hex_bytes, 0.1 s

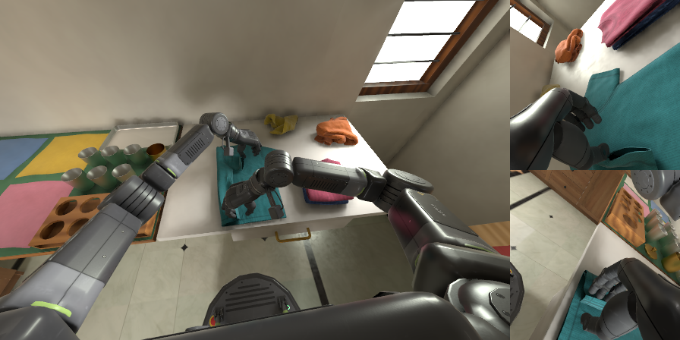R -44 510 241, 0 100 0, -100 0 -8, 30, tips 15 24 124, 21 69 126, 4 69 125, -12 70 122, -28 72 109. L -20 508 506, 2 98 17, -95 7 -30, 30, tips 15 -24 124, 21 -69 125, 4 -69 125, -12 -70 122, -28 -72 109. Base. Head -8 48. Camera 1378, 0 77 64, 100 -1 0

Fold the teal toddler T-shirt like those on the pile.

7FE7E87A580180380DAFF8008008008008008008008008008008008008008008008007EF7AF7F180A7D2AED800800800800800800800800800800800800800800800800800800800800
